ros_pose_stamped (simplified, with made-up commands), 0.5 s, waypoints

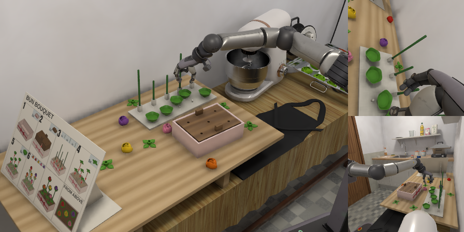R 467 -569 275, -7 -7 -99, 78 -62 -1, 31, tips 13 17 104, 20 60 105, 6 60 105, -8 34 55. Base. Camera 1140 714 1167, -35 -72 -59, -91 42 2
pose: {position: {x: 0.4665, y: -0.5689, z: 0.2751}, orientation: {x: 0.899, y: 0.435, z: -0.048, w: 0.018}}
gripper: {position: 0.0308}
thumb: {thumb_x: 0.0126, thumb_y: 0.0170, thumb_z: 0.1043}
index: {index_x: 0.0199, index_y: 0.0604, index_z: 0.1051}
middle: {middle_x: 0.0056, middle_y: 0.0603, middle_z: 0.1052}
ring: {ring_x: -0.0083, ring_y: 0.0339, ring_z: 0.0553}
base: {forward: 0.0000, left: 0.0000, turn_left: 0.000}

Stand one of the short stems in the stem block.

pose: {position: {x: 0.4951, y: -0.6655, z: 0.2717}, orientation: {x: 0.946, y: 0.323, z: -0.002, w: 0.002}}
gripper: {position: 0.0279}
thumb: {thumb_x: 0.0126, thumb_y: 0.0188, thumb_z: 0.1045}
index: {index_x: 0.0199, index_y: 0.0595, index_z: 0.1054}
middle: {middle_x: 0.0055, middle_y: 0.0593, middle_z: 0.1052}
ring: {ring_x: -0.0083, ring_y: 0.0339, ring_z: 0.0554}
